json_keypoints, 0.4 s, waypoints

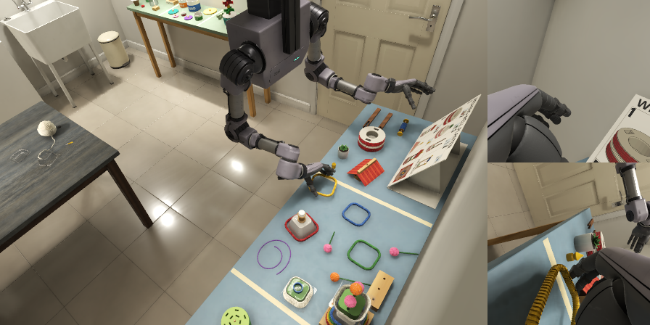R 357 -124 36, 56 20 -80, -25 97 6, 96, tips 16 -15 121, 26 105 124, 5 100 125, -15 96 122, -38 95 107. L 486 428 192, 86 -3 -51, -16 -96 -22, 96, tips 15 12 123, 26 -105 124, 5 -106 125, -16 -106 122, -40 -102 103. Base. Camera 838 -886 1151, -54 42 -73, 71 70 -13
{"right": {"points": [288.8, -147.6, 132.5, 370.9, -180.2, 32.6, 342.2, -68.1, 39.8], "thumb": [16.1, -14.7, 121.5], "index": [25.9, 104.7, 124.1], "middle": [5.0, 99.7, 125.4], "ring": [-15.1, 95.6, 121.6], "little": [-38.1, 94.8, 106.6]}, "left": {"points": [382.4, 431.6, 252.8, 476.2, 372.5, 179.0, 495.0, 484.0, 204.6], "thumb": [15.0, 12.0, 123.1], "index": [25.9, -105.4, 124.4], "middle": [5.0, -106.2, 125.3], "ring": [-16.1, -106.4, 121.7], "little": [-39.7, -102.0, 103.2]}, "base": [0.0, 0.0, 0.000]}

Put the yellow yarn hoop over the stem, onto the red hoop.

{"right": {"points": [288.4, -147.2, 166.0, 369.1, -176.5, 66.4, 343.5, -72.3, 73.0], "thumb": [15.1, -9.7, 122.5], "index": [24.8, 94.6, 127.1], "middle": [5.0, 98.8, 125.5], "ring": [-15.2, 96.3, 121.6], "little": [-38.0, 94.9, 106.6]}, "left": {"points": [382.5, 431.4, 253.4, 476.4, 372.3, 179.5, 495.2, 483.8, 205.2]}, "base": [-0.2, -0.2, 0.000]}
